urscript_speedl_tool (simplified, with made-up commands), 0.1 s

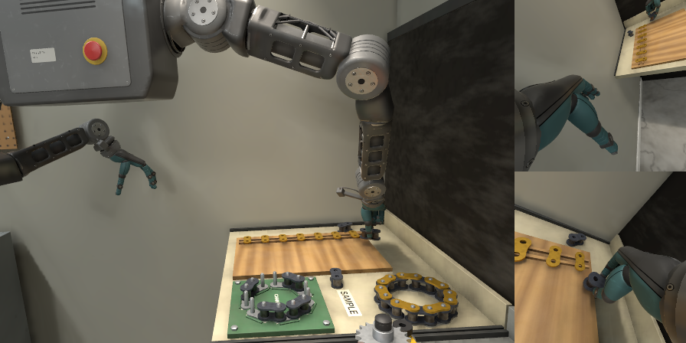R 331 406 1040, 2 100 4, 44 -4 90, 1, tips 15 35 123, 16 59 125, 6 44 69, -10 40 61. L -410 247 1131, 1 100 -1, -80 0 -61, 96, tips 15 12 123, 21 -106 124, 4 -106 125, -13 -107 122. Base. Camera 456, -1 18 98, 100 5 0

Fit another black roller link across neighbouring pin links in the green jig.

right: speedl(in_tool([0.028, -0.114, -0.078, 0.00, -0.02, 0.32]), a=5)
right: rq_move(255)
right: set_thumb([0.000, 0.013, -0.001])
right: set_index([0.003, -0.012, -0.010])
right: set_middle([0.000, 0.001, -0.010])
right: set_ring([0.000, 0.010, -0.010])
left: speedl(in_tool([0.000, 0.000, 0.000, 0.00, 0.00, 0.00]), a=5)
left: rq_move(0)
left: set_thumb([0.000, 0.000, 0.000])
left: set_index([0.000, 0.000, 0.000])
left: set_middle([0.000, 0.000, 0.000])
left: set_ring([0.000, 0.000, 0.000])
set_base([0.000, 0.000, 0.00])
